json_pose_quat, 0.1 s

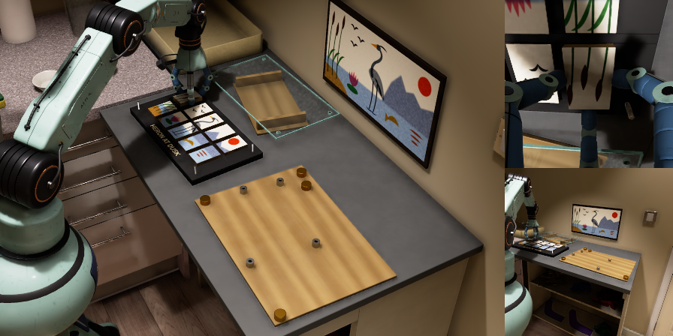R 460 423 42, -5 -9 -100, 33 94 -10, 47, tips 0 -33 147, 29 16 146, -25 14 145. Base. Camera 7 -1197 1171, 28 71 -64, 93 -37 0
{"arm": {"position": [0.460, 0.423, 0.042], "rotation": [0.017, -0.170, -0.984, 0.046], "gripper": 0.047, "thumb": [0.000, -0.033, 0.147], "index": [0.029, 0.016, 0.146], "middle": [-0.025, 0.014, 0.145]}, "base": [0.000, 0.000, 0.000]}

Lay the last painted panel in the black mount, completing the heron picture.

{"arm": {"position": [0.461, 0.423, 0.035], "rotation": [0.019, -0.172, -0.984, 0.046], "gripper": 0.032, "thumb": [0.000, -0.026, 0.145], "index": [0.022, 0.008, 0.143], "middle": [-0.024, 0.014, 0.145]}}
